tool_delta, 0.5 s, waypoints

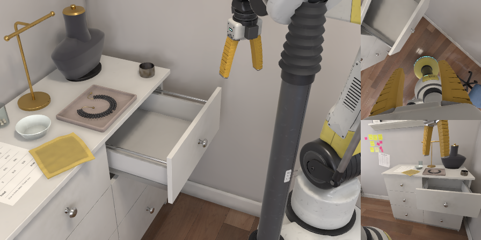R 177 607 1089, 1 100 0, 92 -1 40, 91. Camera 1680, 0 58 81, 100 1 0

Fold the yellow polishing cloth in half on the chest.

R546362530501500491485
